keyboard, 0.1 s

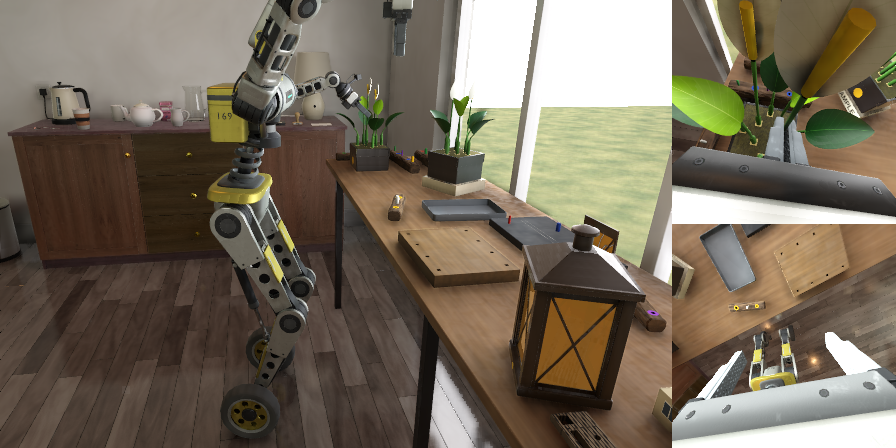R 161 12 1292, 0 100 0, -7 0 -100, 110. L 137 275 2062, 72 68 12, 16 0 -99, 4. Base. Camera 1315, 0 35 94, 100 -1 0

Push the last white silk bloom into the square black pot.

L> f3 x4
